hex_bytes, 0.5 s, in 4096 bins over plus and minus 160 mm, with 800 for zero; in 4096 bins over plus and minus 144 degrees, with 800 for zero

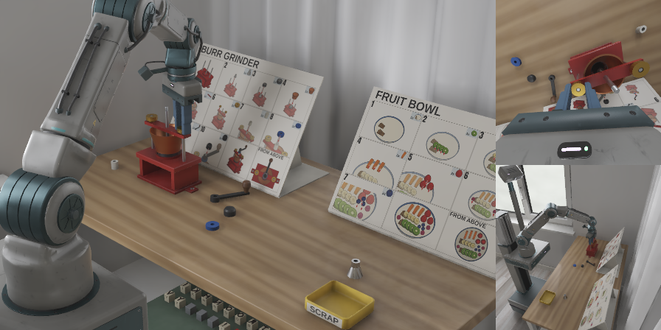R -148 700 1754, 0 100 0, -53 0 85, 25. Camera 858, 0 41 91, 100 -1 0

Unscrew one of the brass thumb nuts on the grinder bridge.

80080080080080047FFFF
